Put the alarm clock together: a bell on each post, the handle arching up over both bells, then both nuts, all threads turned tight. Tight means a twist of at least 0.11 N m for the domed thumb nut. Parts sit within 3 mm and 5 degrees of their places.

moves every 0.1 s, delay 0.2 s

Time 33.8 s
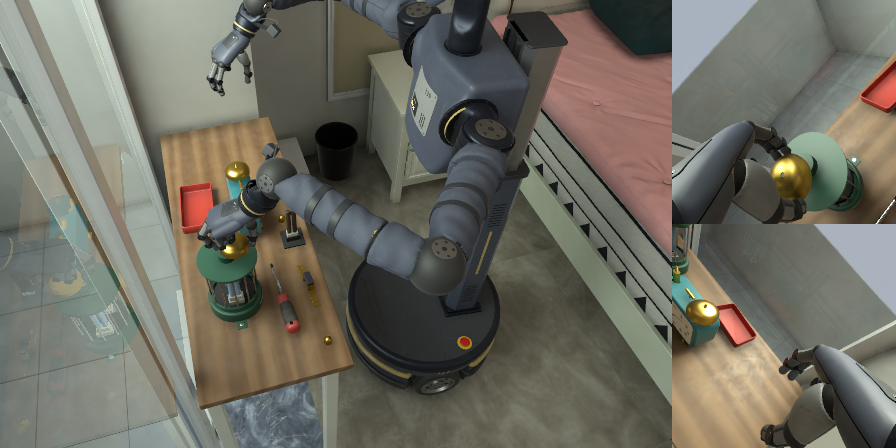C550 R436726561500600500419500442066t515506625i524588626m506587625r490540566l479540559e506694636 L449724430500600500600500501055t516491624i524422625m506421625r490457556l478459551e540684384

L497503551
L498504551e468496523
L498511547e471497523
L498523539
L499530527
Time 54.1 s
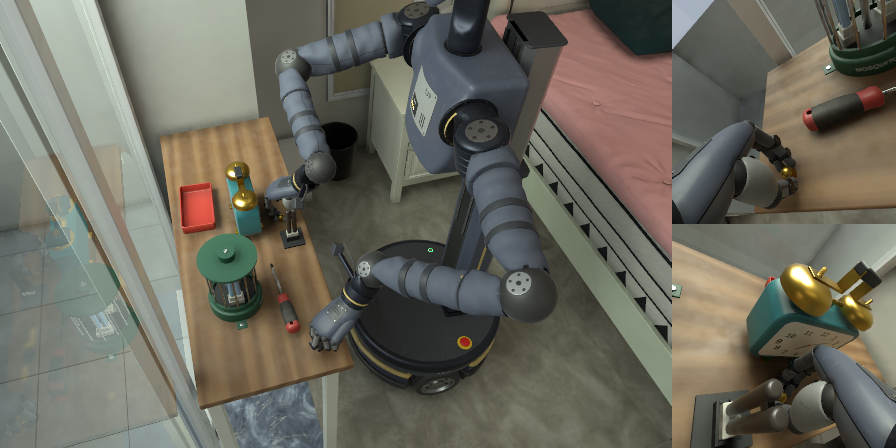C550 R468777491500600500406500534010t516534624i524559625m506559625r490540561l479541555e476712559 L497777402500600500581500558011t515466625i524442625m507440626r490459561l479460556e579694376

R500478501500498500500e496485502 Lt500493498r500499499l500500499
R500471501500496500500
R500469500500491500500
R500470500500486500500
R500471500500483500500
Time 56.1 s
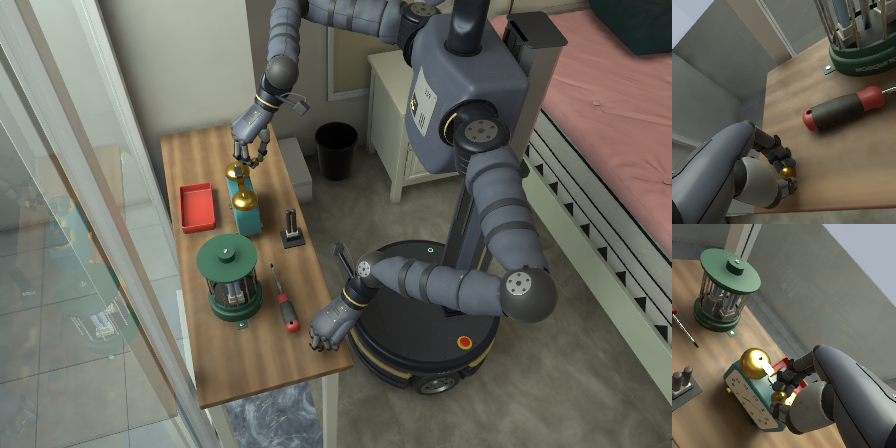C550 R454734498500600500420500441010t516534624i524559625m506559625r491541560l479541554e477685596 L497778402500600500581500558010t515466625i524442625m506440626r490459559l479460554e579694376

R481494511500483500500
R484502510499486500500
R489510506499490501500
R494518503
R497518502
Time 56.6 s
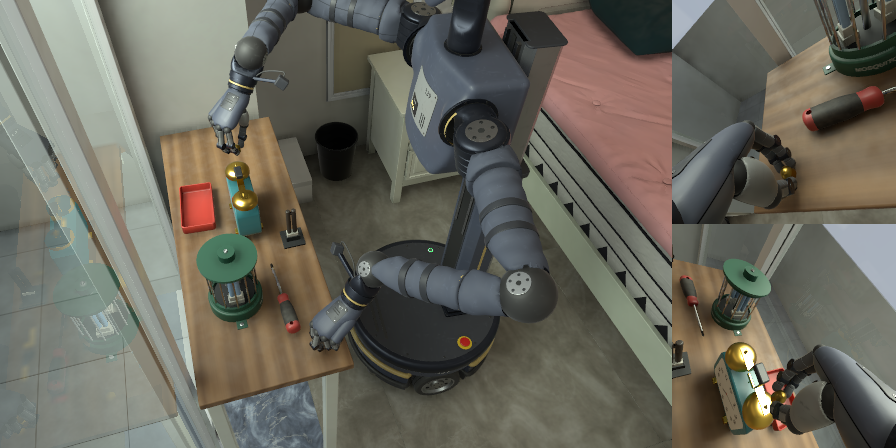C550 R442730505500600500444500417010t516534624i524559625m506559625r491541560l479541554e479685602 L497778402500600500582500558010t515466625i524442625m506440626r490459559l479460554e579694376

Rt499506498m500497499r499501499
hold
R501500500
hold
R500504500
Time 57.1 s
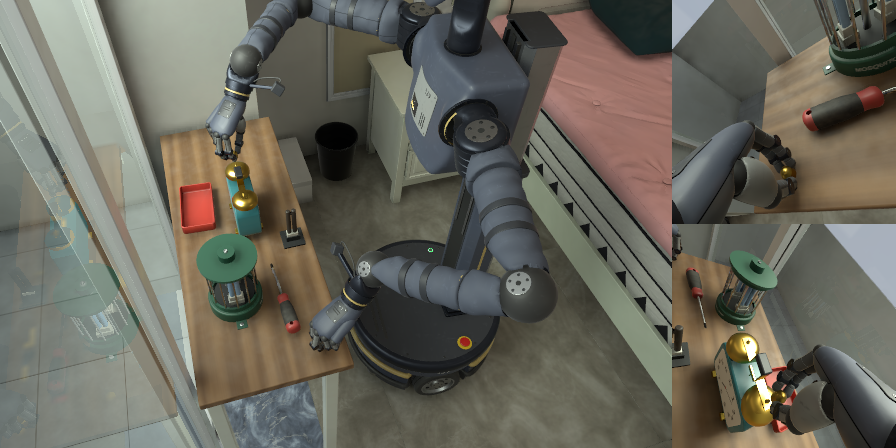C550 R440736506500600500448500415010t515533624i524558625m507559625r490542559l479541554e479689603 L497777402500600500581500558010t515466625i524442625m506440626r490459559l479460554e579694376

R500512499
R501513499
R501507500
hold
R500500500
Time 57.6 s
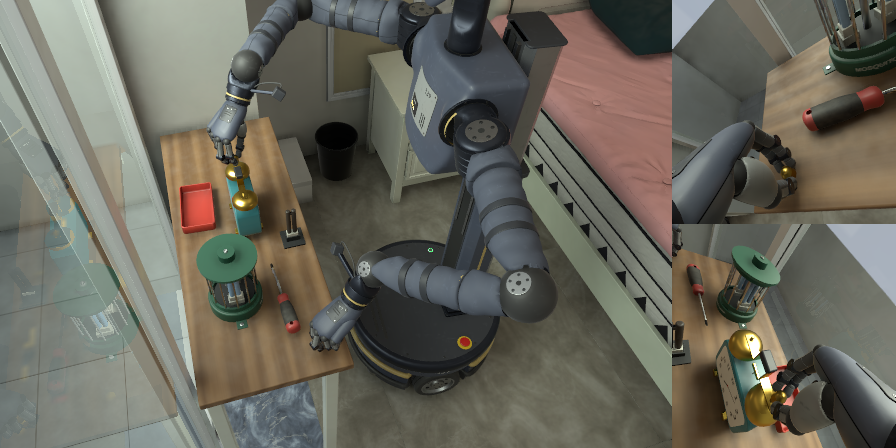C550 R441740506500600500448500415010t515533624i524558625m507559625r490542559l479541554e479691603 L497778402500600500581500558010t515466625i524442625m506440626r490459559l479460554e579694376

hold
hold
R499501500
R499503500t501506499
R500507500
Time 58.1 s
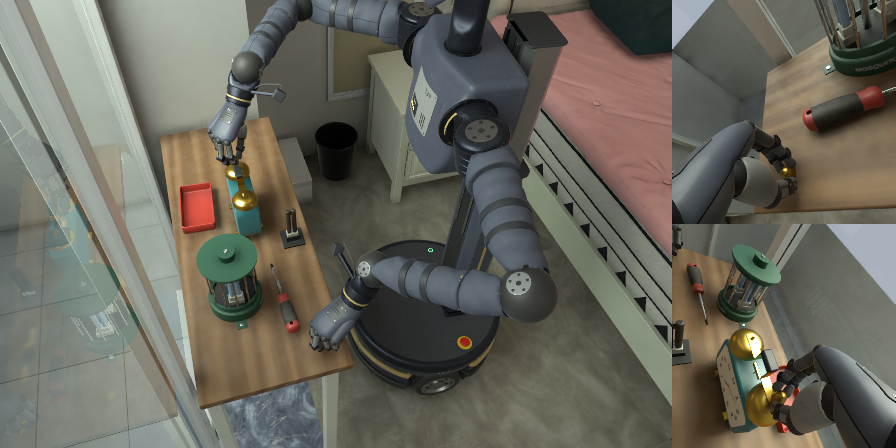C550 R441740506500600500448500415010t515533624i524558625m507559625r490542559l479541554e479691603 L497778402500600500581500558010t515466625i524442625m506440626r490459559l479460554e579694376

R500507500
hold
R501501500
hold
hold
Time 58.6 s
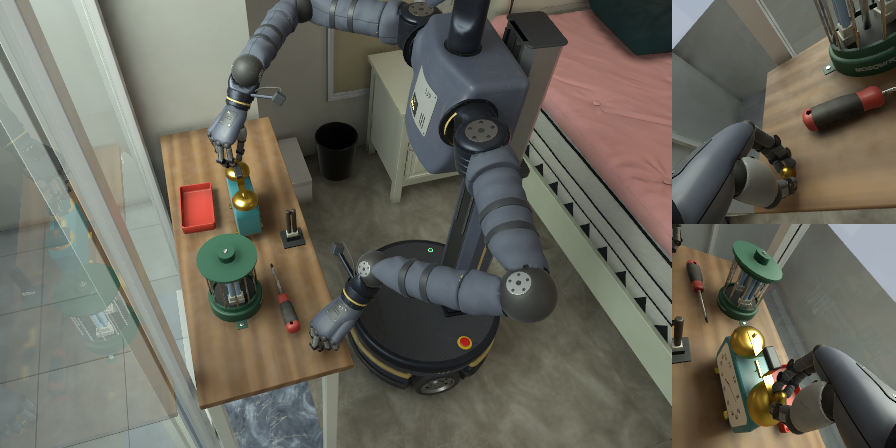C550 R440742506499600500448499415010t515533625i524558625m507558625r490542559l479541554e479692602 L497777402500600500581500558010t515466625i524442625m506440626r490459559l479460554e579694376

R500501500501517499500t501509498m499497499r500500499l500500499
R500501500501535499500t501510497i499496499m499496499r500501498
R500501500500544500500l500501498
R500501499500547501500r500501498
R499501499500549501500
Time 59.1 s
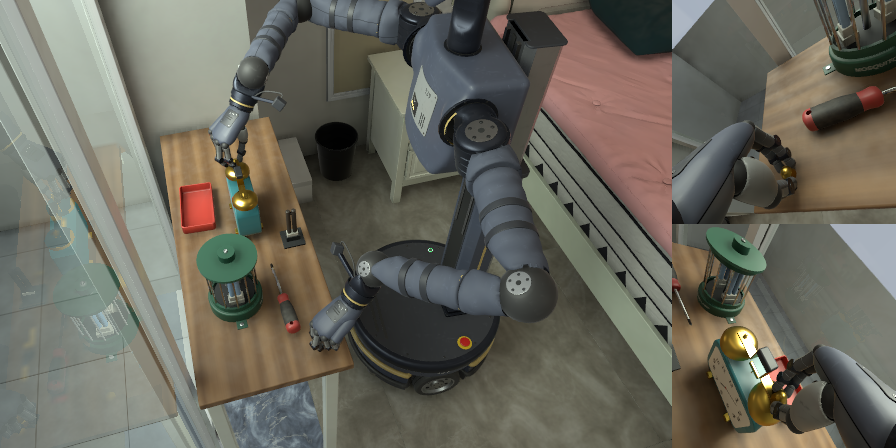C550 R441742506501600501429501430009t515534624i524558625m506559625r490542558l478541553e479691601 L497777402500600500581500558010t515466625i524442625m506440626r490459559l479460554e579694376

R499501499500549500500
R499501499501549500500e490499456 L500500500
R499501500501550500500
R499500500501550500500e495496453
R499501500501549500500e498482454 Le499497500
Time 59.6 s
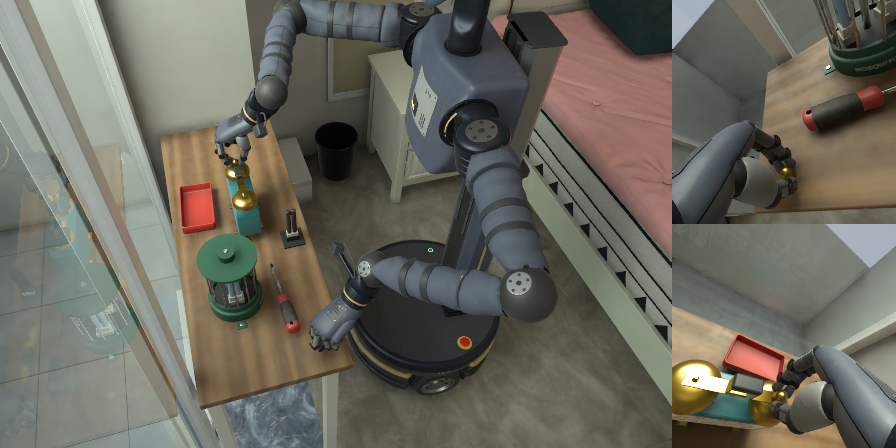C550 R441743506500600499401501511009t515534624i524558625m506558625r490543557l478542552e474691584 L497778402500600500581500558010t515466625i524442625m506440626r490459559l479460554e579694376

R500500500501535501500e500480466
R500500500
R500500500500504500500
hold
hold
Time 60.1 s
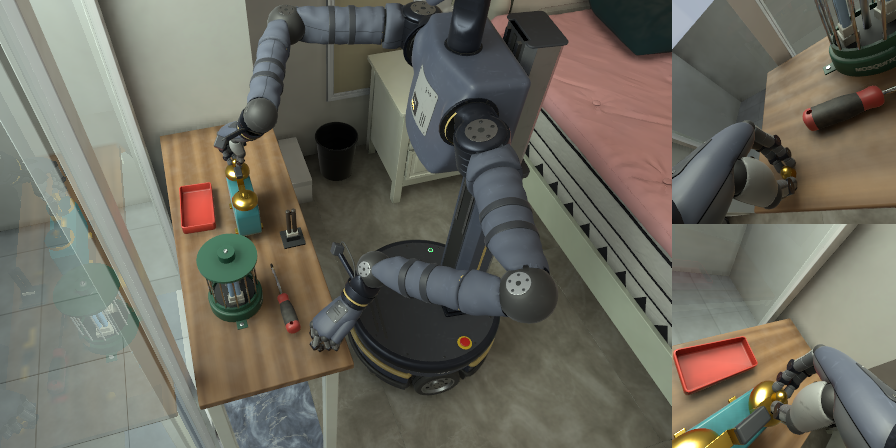C550 R440742505500600500429500570009t515534624i524558626m506559626r490543557l478542552e473686566 L497778402500600500582500558010t515466625i524442625m506440626r490459559l479460554e579693376

Rt501508498r500501499l500500499
Rt501503499i500498499m500498499
Rt500499500i500501500m500501500r500499500l500500501
Rt500498500i500502500m500502500r500499501l500500501
Rt500497500i500503500m500503500
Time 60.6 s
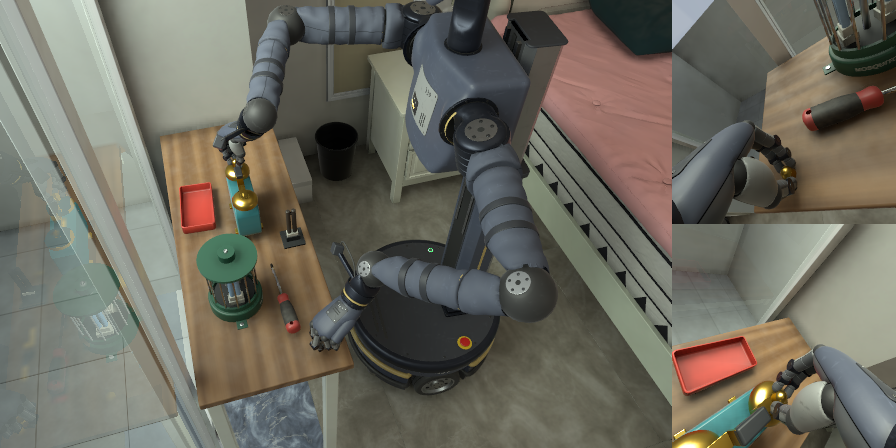C550 R440742506500600500430500571009t515534624i524558626m506558626r490543556l478542551e473686566 L497777402500600500582500558010t515466625i524442625m506440626r490459559l479460554e579693376

Rt500496500i500504500m500504500
Rt500495500i500507500m500507500r500499502l500500501
Rt500497500m500505500r500497503l501497503
Ri500503500m501503500r500499506l501499503
Rr500499505l501497504
Rl501498503
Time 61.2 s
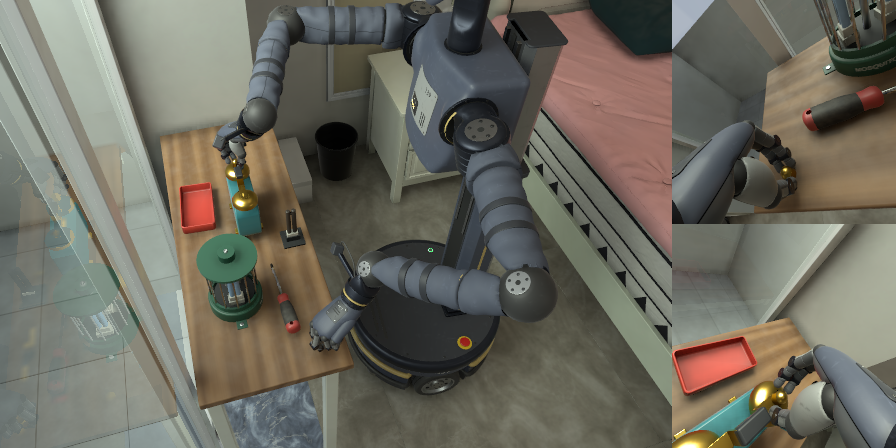C550 R440742505500600500430500571023t515528624i524566625m506566626r490541559l478541553e473686566 L497777402500600500581500558010t515466625i524442625m506440626r490459559l479460554e579693376

R500495501r500500502l501499503e501489501
R500487501r500500502e502478500 Lt500493499i499504499
R500482500r500500502e503475499
R500482499r500500502l500500501e503477498
R500489500l500500501e502486498
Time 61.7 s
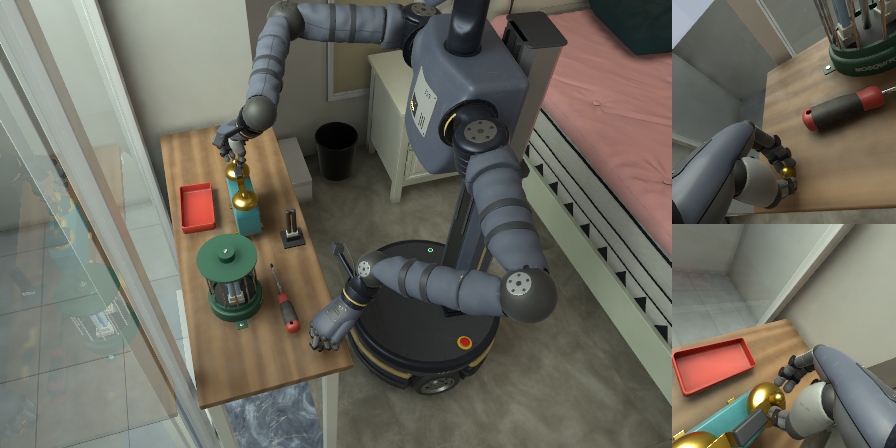C550 R440741506500600500430500571024t515527624i524566625m506566626r490540564l479538558e473682566 L497778402500600500581500558010t514466625i524442625m506440626r490459559l479460554e579694376

Rl500500501e501493499
hold
hold
R499503503495495501500t500499500i500501500m500501500 L500491500
R499506507489490503500t500490500i500510500m500510500 L500481500
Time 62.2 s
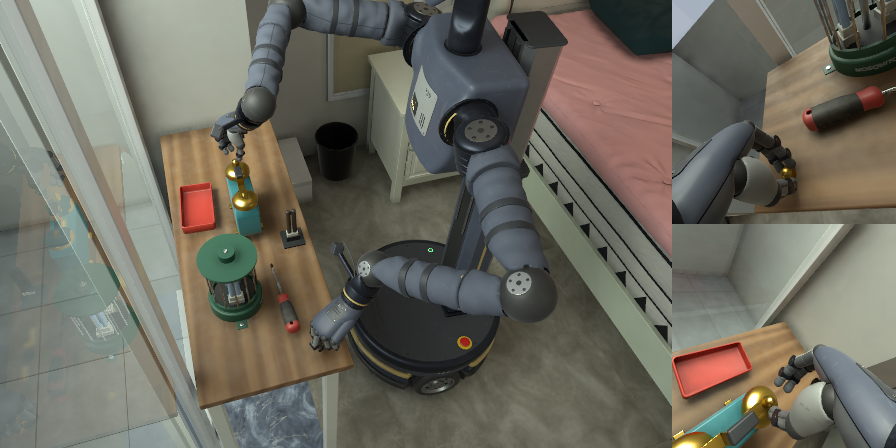C550 R440735506500600500430500571024t515527624i524566625m506566626r490540566l479539559e474675565 L497777402500600500581500558010t514466625i524443625m506440626r490459559l479460554e579694376

R499507510486488503500t500482500i500518500m500518500 L500468501500498500500
R499507511486488503500t500476500i500524500m500522500 L500458502500496500500
R498507509486489503500m500517500 L498452504500494500500
R498508508486489503500 L494453509500492499500
R498508508487488503500 L485464522500490499500
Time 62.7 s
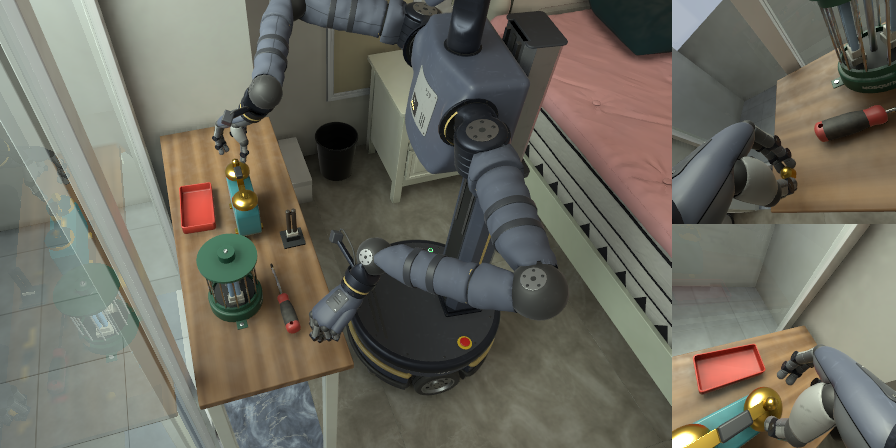C550 R440738508497598482419508558056t515512625i524583626m507583626r490540566l479539559e474678581 L497765402499600500580500560010t514466625i524443625m506440626r490459559l479460554e584692376

R498508509487488504500 L477476535500490500500e442498498
R498509509486489503500 L472485542499491500500e429496503
R498509509486489503500 L471489543499491499500e426495510
R498508508486488503500 L472491544500491499500e428497516
R498508508486488503500 L472490544500491500500e432497522
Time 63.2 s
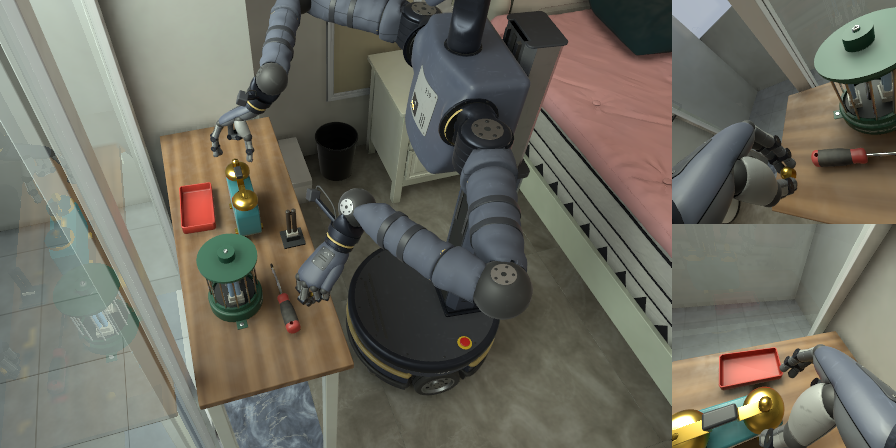C550 R439742511497591458408514536076t514501624i524592626m507592626r490540566l479539559e479685601 L489748415499600500569500573010t514466625i524443625m506440626r490459559l479460554e564690377

R498509508486489503500 L472490544500492500500e437496527
R498509509486489504500 L472490544500492500500t502492498e441494533
R497509509486489504500 L472490544500491500500e445485538
R497509508487489503500 L473491544500491500500e451472542
R498509508487488503500 L472490543500492500500e457464547
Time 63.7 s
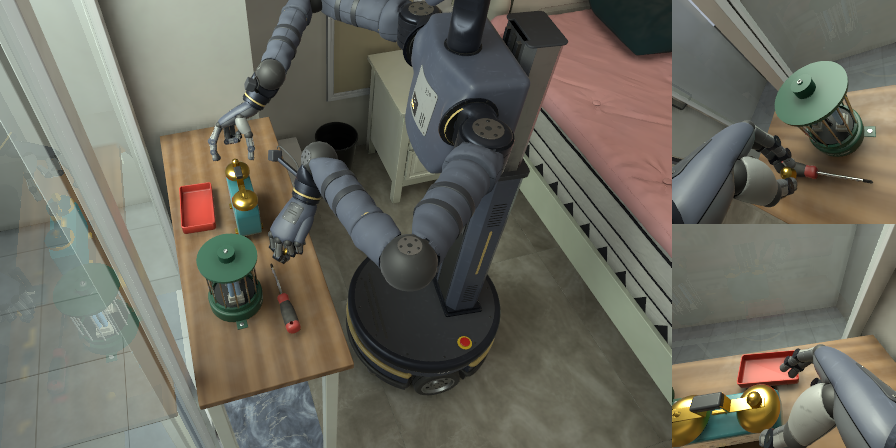C550 R438746515504577436402514512076t514501624i524592626m507592626r490540566l479539559e488693618 L474742439500600500556500583010t514466625i524443625m506440626r490459559l479460554e528688390

R498509507486488503500 L473490542500492500500e464465549
R498507507487489503500 L475490540500492500500e471469548
R498507505488490503500 L476491537500492500500e476477547
R496507505487491503500e486466485 L475491537501493500500e480481548
R495507507487491504500e484470479 L474491539501492501500e481489550
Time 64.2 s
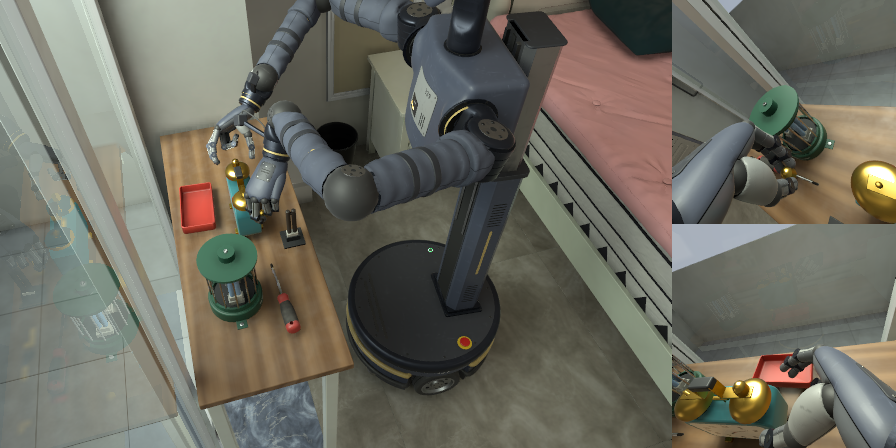C550 R437751518515560422401508487076t514501624i524592626m507592626r490540566l479539559e494696624 L460737462500600500542500591010t515466625i524442625m506440626r490459559l479460554e506672416

R498505506491492502500e489486485 L478496534500493501500e485499542
R500503503496495500500 L486504524500496500500
L493506512500498500500
L498503503
hold
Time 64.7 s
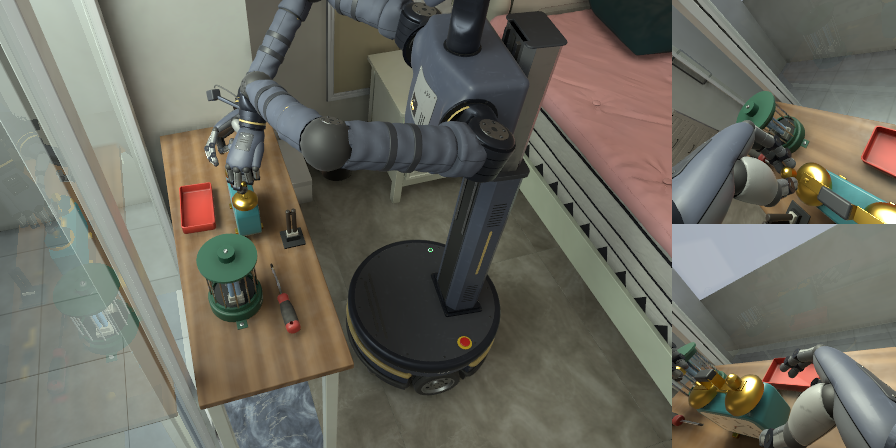C550 R436753521525546415404500472076t514501624i524592626m507592626r490540566l479539559e488685617 L448735480500600500530500595010t515466625i524442625m506440626r490459559l479460554e497668439

hold
R501501499
R503504493
R505507486e500520502 Lt500492497m501504498
R506510481e501525501
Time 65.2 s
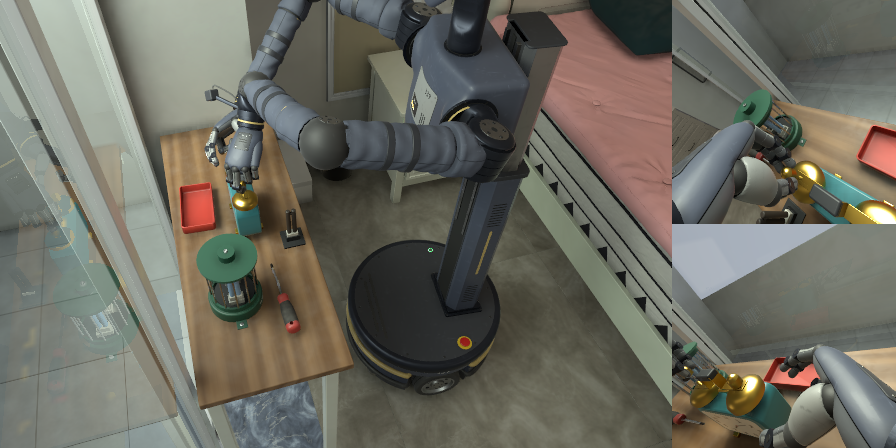C550 R436753521525547415404500472076t514501624i524592626m507592626r490540566l479539559e488685617 L447736481500600500529500596010t515466625i524442625m506440626r490459559l479460554e497669440

R506511481e498524496
R505509482e498521495
R504508485e500521497
R503505491e500513498
Re500505499
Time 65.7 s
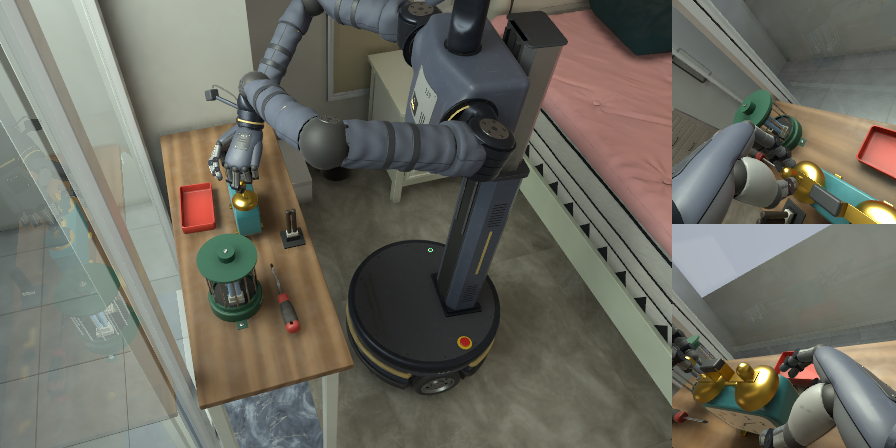C550 R439758511525546415404501472076t514501624i524592626m507592626r490540566l479539559e487696616 L447736481500600500529500596010t514466625i524442625m507440626r490459559l479460554e497669440

Re500501500
hold
hold
Rt501504500i500497500m500496500
Rt501505500i500496500
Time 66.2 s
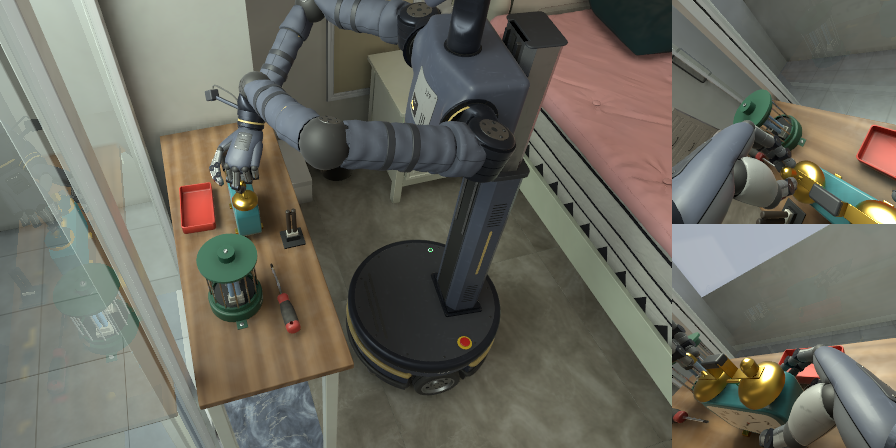C550 R440759509525546415404500472076t514501624i524592626m507592626r490540566l479539559e487699616 L447736481500600500529500596010t514466625i524442625m507440626r490459559l479460554e497669440

Ri500496500m500495500
Rt500505500i500496500m500495500 Lt502493499
Rt500505500i500496500m500495500
Ri500496500m500495500
Rt500504500i500496500m500495500
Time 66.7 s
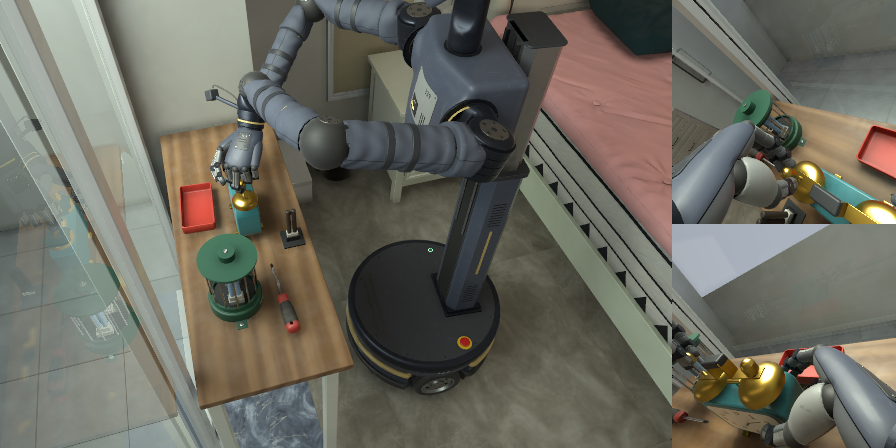C550 R440759509525546415404500472064t515507624i524587626m506586626r490540566l479539559e487699616 L447736481500600500529500596010t514466625i524442625m507440626r490459559l479460554e497669440

Rt500504500i500495500m500495500
Rt500504500i500495500m500500499
Rt500499500i500495500
Rt500506500i499498500m500496499 Lt501494498i500503499m499504499
Rt501517498i499493499m500490498r500500497l500501498
Rt502528495i499488498m499486497l501500497 Lr499500501l500500501
Rt502529494i499486498m499486497r500500497
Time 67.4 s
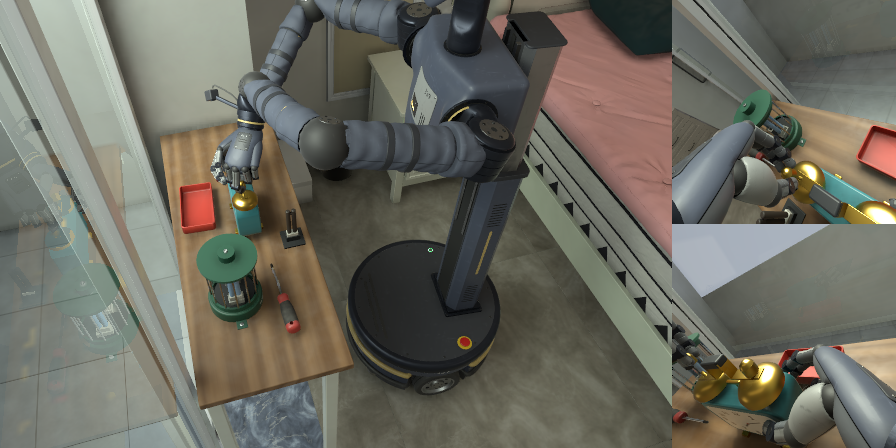C550 R439759509525546415404501472056t515511624i524581626m507582625r490540566l479539559e487699616 L447736481500600500529500596010t515466625i524442625m507440626r490459559l479460554e497669440

Rt502530494i499485498m499484497r500500497l501500498
Rr500500497l500500498
Rr500500497l500500498
Rr500500497l500500498
hold
Rr500501497l500501498
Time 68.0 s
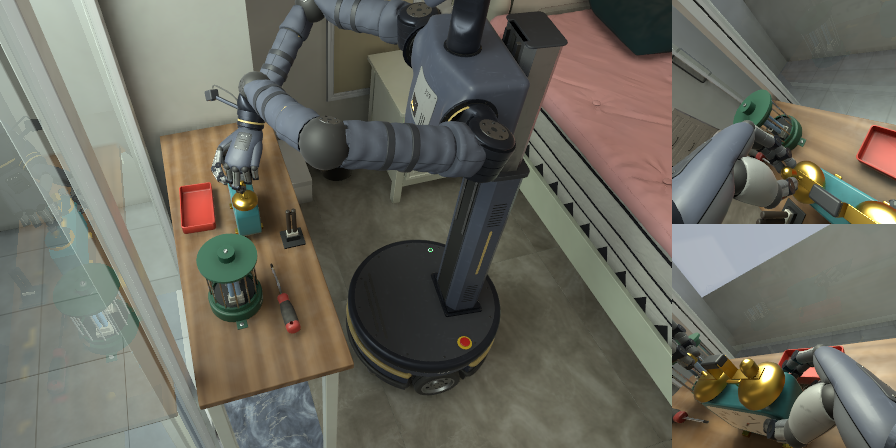C550 R440759509525546415404500472052t515513624i524580625m506580625r490540560l479539555e487699616 L447736481500600500529500596010t515466625i524443625m506440626r490459560l479460555e497669440

hold
hold
Rr499501499l500501499
hold
hold
Rr500501499l500501499
R500501500
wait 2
L500508500
L500515500
L500512500
